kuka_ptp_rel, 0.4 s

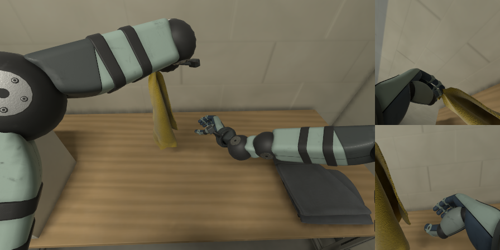R joints 114 33 45 108 0 38 3, 611 -45 315, 38 75 -53, 92 -37 14, 33, tips 12 16 104, 17 62 105, 3 62 105, -11 63 102. L joints 136 -2 55 66 75 10 -4, 659 107 516, 43 21 -88, -79 -38 -48, 0, tips 10 -42 101, 19 -46 105, 1 -47 106, -11 -40 103. Torso joints 829. Base. Head 0 43. Camera 139 -1 767, 73 0 -69, 0 -100 0

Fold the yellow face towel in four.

R: PTP_REL {A1 0.01, A2 -0.05, A3 0.05, A4 0.06, A5 0.08, A6 0.09, A7 0.07}
R: GRIP(33.2)
L: PTP_REL {A1 -0.02, A2 -0.06, A3 0.03, A4 -0.08, A5 0.04, A6 -0.01, A7 -0.02}
